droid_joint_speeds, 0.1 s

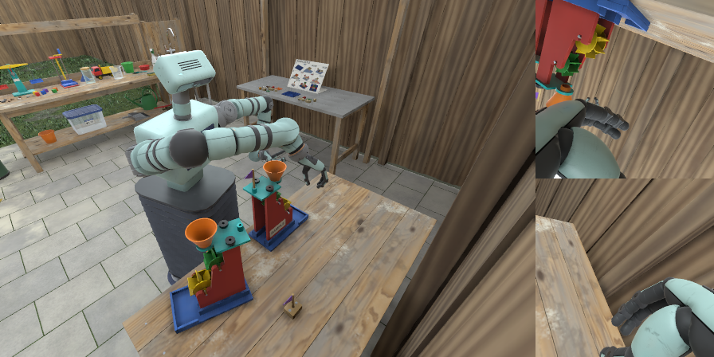R joints 122 46 -97 91 -118 71 -131, 588 -31 359, 0 0 -100, 99 14 0, 22, tips 12 22 104, 20 56 106, 5 57 105. L joints 42 85 -121 114 -55 -129 96, 318 398 169, 88 31 37, -34 94 1, 75, tips 13 4 104, 20 -83 106, 5 -83 106. Torso joints 215. Base. Camera 733 -693 867, -35 73 -59, 91 41 -3

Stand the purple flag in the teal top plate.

[-0.01, 0.01, 0.00, 0.00, 0.00, -0.01, -0.01, 0.72, 0.000, 0.000, 0.000, 0.000, 0.000, 0.000, 0.000, 0.000, 0.000, 0.01, 0.00, 0.00, 0.01, 0.00, 0.01, -0.01, 0.07, 0.000, 0.000, 0.000, 0.000, 0.000, 0.000, 0.000, 0.000, 0.000, 0.000, 0.081, 0.109, 0.42]
